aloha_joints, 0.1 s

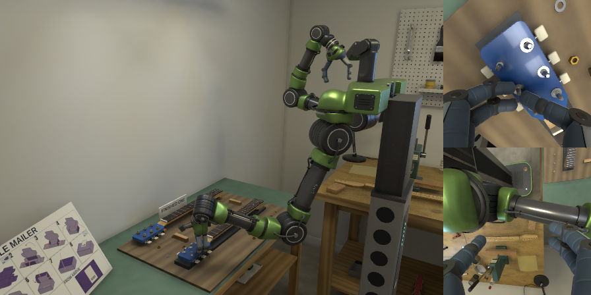R joints 14 93 114 9 104 -9, 222 -273 1548, -17 4 -98, 99 0 -17, 90, tips 0 -54 146, 12 53 147, -12 53 147. L joints 45 14 101 45 -104 112, 473 487 915, 5 -4 -100, 77 -64 7, 3, tips 0 11 130, 12 -11 131, -12 -6 129. Torso joints 636. Base. Camera -280 1441 1672, 54 -79 -27, -82 -57 1
[0.777, 0.249, 1.756, 0.788, -1.811, 1.948, 0.02, 0.000, 0.011, 0.130, 0.012, -0.011, 0.131, -0.012, -0.006, 0.129, 0.246, 1.615, 1.992, 0.161, 1.814, -0.150, 0.71, 0.000, -0.054, 0.146, 0.012, 0.053, 0.147, -0.012, 0.053, 0.147, 0.636, 0.000, 0.000, 0.000]

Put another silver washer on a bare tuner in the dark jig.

[0.778, 0.243, 1.748, 0.786, -1.800, 1.937, 0.00, 0.000, 0.008, 0.127, 0.012, -0.005, 0.128, -0.012, -0.006, 0.129, 0.246, 1.615, 1.992, 0.161, 1.815, -0.150, 0.71, 0.000, -0.054, 0.146, 0.012, 0.053, 0.147, -0.012, 0.053, 0.147, 0.636, 0.000, 0.000, 0.000]
